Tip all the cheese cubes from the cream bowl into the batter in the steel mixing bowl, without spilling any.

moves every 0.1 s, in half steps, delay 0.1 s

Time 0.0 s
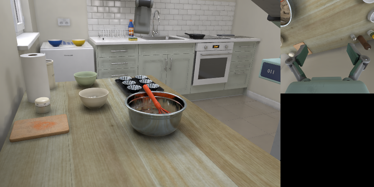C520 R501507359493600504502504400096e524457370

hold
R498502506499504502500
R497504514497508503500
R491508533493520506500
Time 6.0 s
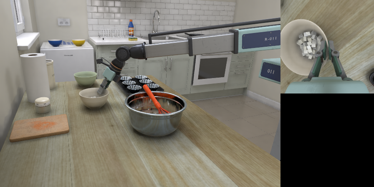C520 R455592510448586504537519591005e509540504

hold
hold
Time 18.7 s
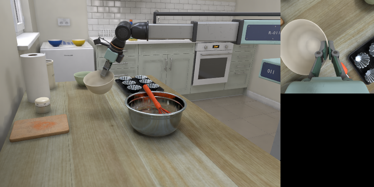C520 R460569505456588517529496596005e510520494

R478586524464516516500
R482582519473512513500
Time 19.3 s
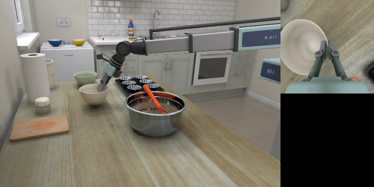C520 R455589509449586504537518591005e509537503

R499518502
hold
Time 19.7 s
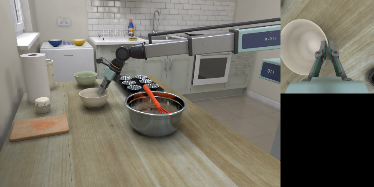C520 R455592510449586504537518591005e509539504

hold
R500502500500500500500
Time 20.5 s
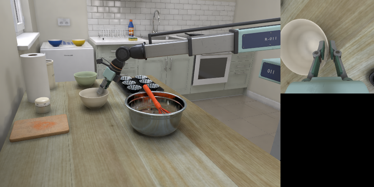C520 R455592510449586504537518591036e509540504

hold
hold
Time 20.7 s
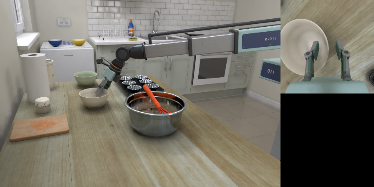C520 R455592510448586504537518591044e509540504

R503494499
R509484499
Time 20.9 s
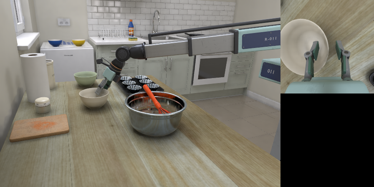C520 R455592510448586504537518591044e509540504

R520464497
R533440498
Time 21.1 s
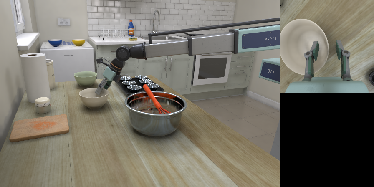C520 R456591510449586504537518591044e510538504

R546414497500500500540
R555394496500500500540
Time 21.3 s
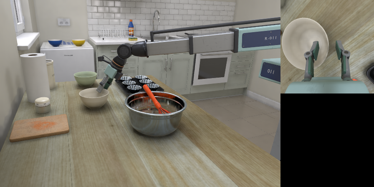C520 R458586509448586504537518591044e513532503

R557386497500500500540
R553386495500500500537
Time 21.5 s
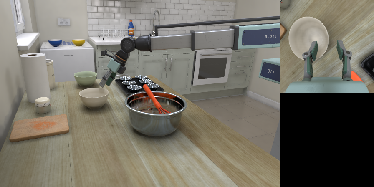C520 R463577509448586504537518591071e518524503

R544402498
R531426497
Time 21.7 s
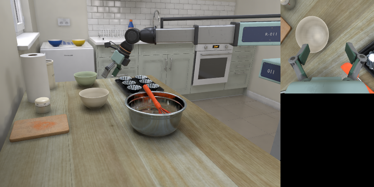C520 R468567509448586504537518591096e523516503

R520454499
hold
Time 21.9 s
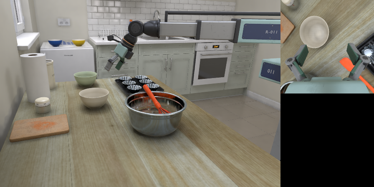C520 R470562509448586504537518591096e524513503

R502492501
hold
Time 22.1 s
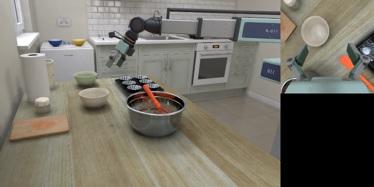C520 R471559509448586504537518591096e525511502

hold
hold
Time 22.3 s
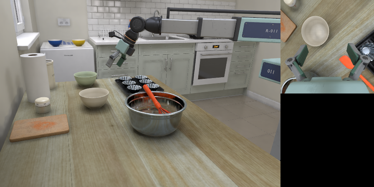C520 R471559509448586504537518591096e525511503

hold
hold
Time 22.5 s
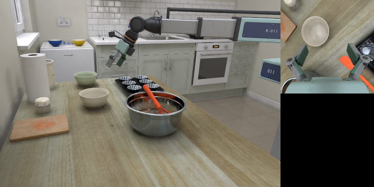C520 R471559509448586504537518591096e525511503

hold
hold
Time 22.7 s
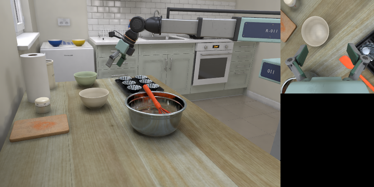C520 R471559509448586504537518591096e525511503

hold
hold
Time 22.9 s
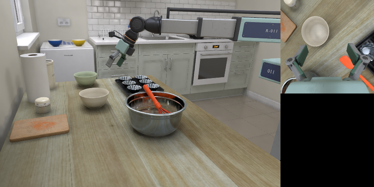C520 R471559509448586504537518591096e525511503

hold
hold
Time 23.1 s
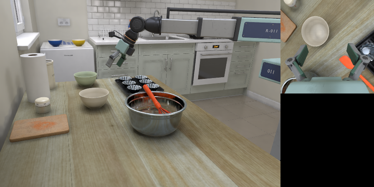C520 R471559509448586504537518591096e525511503

hold
hold
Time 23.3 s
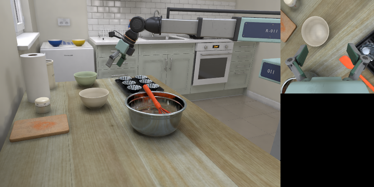C520 R471559509448586504537518591096e525511503

hold
hold
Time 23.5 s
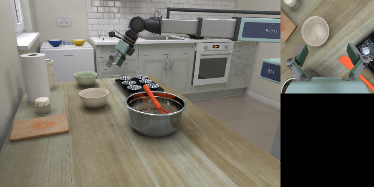C520 R471559509448586504537518591096e525511503

hold
hold
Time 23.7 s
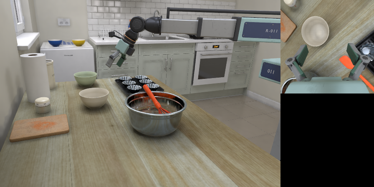C520 R471559509448586504537518591096e525511503

hold
hold
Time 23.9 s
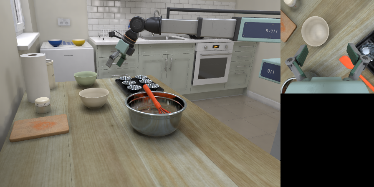C520 R471559509448586504537518591096e525511503

hold
hold
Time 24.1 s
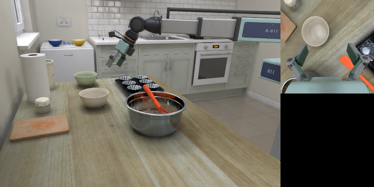C520 R471559509448586504537518591096e525511503

hold
hold
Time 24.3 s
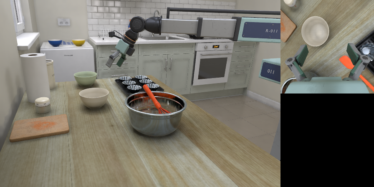C520 R471559509448586504537518591096e525511503

hold
hold
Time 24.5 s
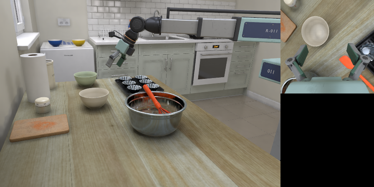C520 R471559509448586504537518591096e525511503

hold
hold
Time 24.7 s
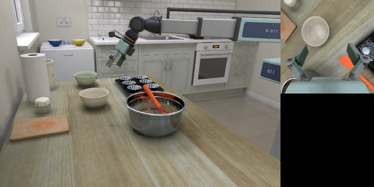C520 R471559509448586504537518591096e525511503

hold
hold
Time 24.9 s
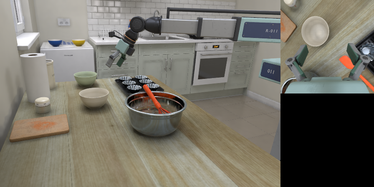C520 R471559509448586504537518591096e525511503

hold
hold
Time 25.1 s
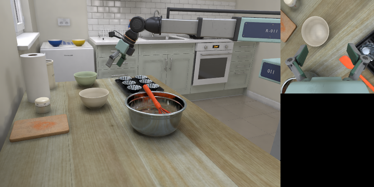C520 R471559509448586504537518591096e525511503

hold
hold
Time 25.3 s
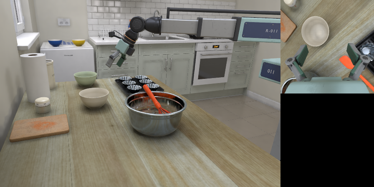C520 R471559509448586504537518591096e525511503

hold
hold
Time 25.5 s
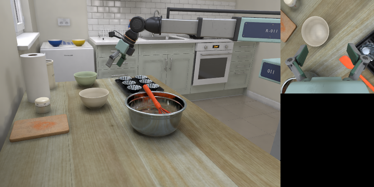C520 R471559509448586504537518591096e525511503

hold
hold
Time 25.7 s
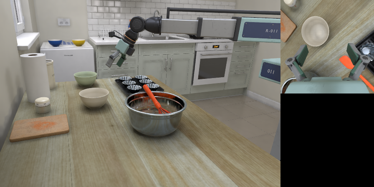C520 R471559509448586504537518591096e525511503

hold
hold
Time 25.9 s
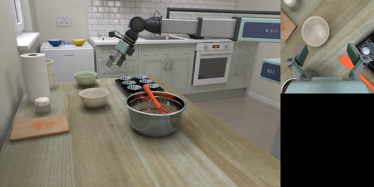C520 R471559509448586504537518591096e525511503

hold
hold
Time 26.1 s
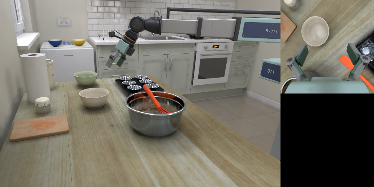C520 R471559509448586504537518591096e525511503

hold
hold
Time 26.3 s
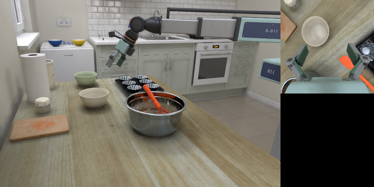C520 R471559509448586504537518591096e525511503

hold
hold
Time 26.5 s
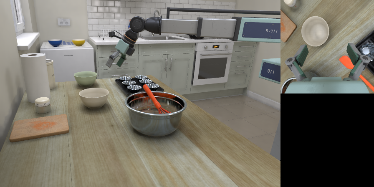C520 R471559509448586504537518591096e525511503

hold
hold
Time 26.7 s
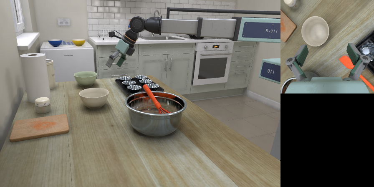C520 R471559509448586504537518591096e525511503

done
